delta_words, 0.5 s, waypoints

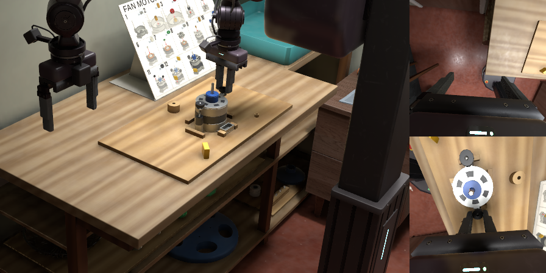R 103 842 1736, 0 100 0, -76 0 65, 24. L -231 658 1200, 0 100 0, 57 0 82, 110. Base. Camera 953, 3 50 86, 100 -6 0

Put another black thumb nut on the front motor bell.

R down 1 near 2 cw 65 close 23 L left 1 tipaway 0 B500499500
